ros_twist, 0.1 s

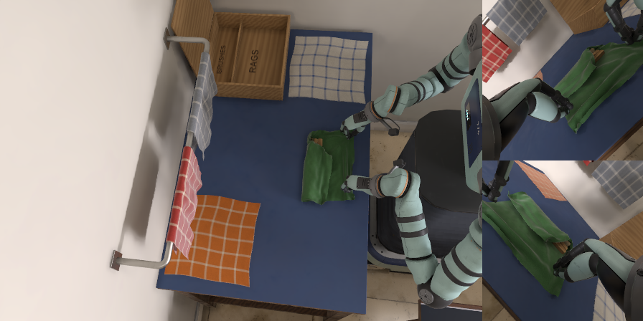R 367 -84 47, 4 7 -100, 99 14 5, 0, tips 13 36 104, 18 43 106, 4 41 104. L 360 94 50, 12 -8 -99, -99 9 -13, 0, tips 11 -39 102, 21 -41 105, 2 -42 106. Base. Camera 519 560 1364, 13 -37 -92, -99 -12 -9

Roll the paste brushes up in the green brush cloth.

right_twist: {linear: {x: 0.013, y: 0.001, z: -0.013}, angular: {x: -0.09, y: 0.07, z: 0.00}}
right_gripper: {position: 0.021}
right_thumb: {thumb_x: 0.000, thumb_y: -0.083, thumb_z: -0.001}
right_index: {index_x: 0.000, index_y: 0.043, index_z: -0.010}
right_middle: {middle_x: 0.000, middle_y: 0.073, middle_z: -0.002}
left_twist: {linear: {x: 0.014, y: 0.002, z: -0.013}, angular: {x: -0.02, y: 0.07, z: 0.00}}
left_gripper: {position: 0.021}
left_thumb: {thumb_x: -0.009, thumb_y: 0.082, thumb_z: 0.011}
left_index: {index_x: -0.005, index_y: -0.083, index_z: 0.001}
left_middle: {middle_x: 0.000, middle_y: -0.083, middle_z: 0.009}
cmd_vel: {linear: {x: 0.000, y: 0.000}, angular: {z: 0.00}}
